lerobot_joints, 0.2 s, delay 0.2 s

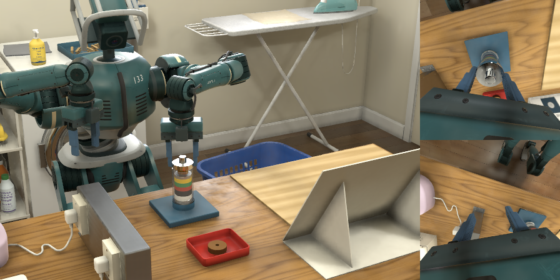R joints 121 47 -94 107 -65 102 -149, 401 -199 205, 0 -1 -100, -50 87 -1, 66. L joints 111 14 -98 75 110 -94 35, 502 40 154, 0 1 -100, 42 91 1, 57. Torso joints 257. Base. Camera 2027 -636 902, -83 41 -38, 45 90 0
{"right_j1.pos": 120.8, "right_j2.pos": 47.5, "right_j3.pos": -94.2, "right_j4.pos": 106.6, "right_j5.pos": -64.8, "right_j6.pos": 101.8, "right_j7.pos": -148.9, "right_grip.pos": 60, "left_j1.pos": 111.1, "left_j2.pos": 14.4, "left_j3.pos": -97.7, "left_j4.pos": 75.0, "left_j5.pos": 110.1, "left_j6.pos": -93.8, "left_j7.pos": 35.3, "left_grip.pos": 52, "t1.pos": 256.5, "forward.pos": 0.0, "left.pos": 0.0, "turn_left.pos": 0.0}

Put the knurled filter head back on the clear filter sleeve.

{"right_j1.pos": 120.7, "right_j2.pos": 47.4, "right_j3.pos": -94.2, "right_j4.pos": 106.6, "right_j5.pos": -64.8, "right_j6.pos": 101.8, "right_j7.pos": -148.8, "right_grip.pos": 60, "left_j1.pos": 107.9, "left_j2.pos": 14.9, "left_j3.pos": -93.1, "left_j4.pos": 75.0, "left_j5.pos": 106.8, "left_j6.pos": -96.4, "left_j7.pos": -14.9, "left_grip.pos": 43, "t1.pos": 256.7, "forward.pos": -0.2, "left.pos": 0.1, "turn_left.pos": 0.0}
